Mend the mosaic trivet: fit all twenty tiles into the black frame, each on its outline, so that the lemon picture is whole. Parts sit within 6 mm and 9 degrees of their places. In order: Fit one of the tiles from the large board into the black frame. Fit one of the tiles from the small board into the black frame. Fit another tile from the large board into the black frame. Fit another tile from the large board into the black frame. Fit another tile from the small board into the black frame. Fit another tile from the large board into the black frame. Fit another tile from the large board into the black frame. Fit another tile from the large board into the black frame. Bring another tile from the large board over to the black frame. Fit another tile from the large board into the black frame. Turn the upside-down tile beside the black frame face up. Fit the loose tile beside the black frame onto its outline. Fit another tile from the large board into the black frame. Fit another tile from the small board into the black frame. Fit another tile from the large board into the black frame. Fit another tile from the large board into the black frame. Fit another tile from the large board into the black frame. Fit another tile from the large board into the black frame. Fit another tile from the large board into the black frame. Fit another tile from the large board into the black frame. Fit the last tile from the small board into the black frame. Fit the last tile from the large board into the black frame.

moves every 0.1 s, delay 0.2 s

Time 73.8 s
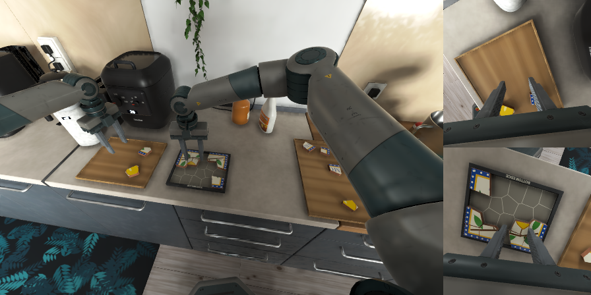C547 R480639363500600501400500503050e559545343 L397635374500600500542500591056e364562295 E494546

R576491496499502500500
R581496495499502500504
R583498496500502500500e575494485
R583499495500502500500e573495481
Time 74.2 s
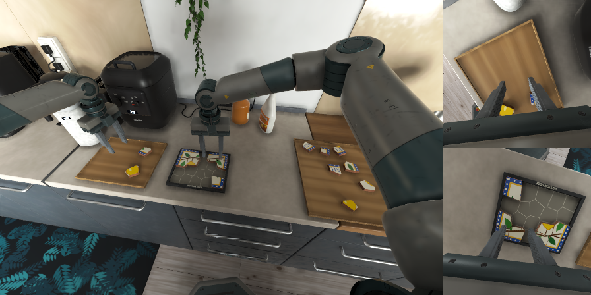C547 R502635362500600500400500504056e581541342 L397635374500600500542500591056e364562295 E494546

R584499495e571498477
R584499495499502499504e572499472
R584499495e570502468
R584500496500502499500e566504465
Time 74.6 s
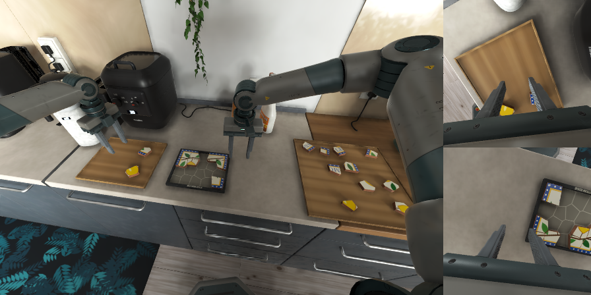C547 R530635361500600501400499506060e606540334 L396636374500600500542500591056e364563295 E494546

R584500495500502500500e563503461
R584500495500502500500e560505458
R583499495500502500500
R583499495
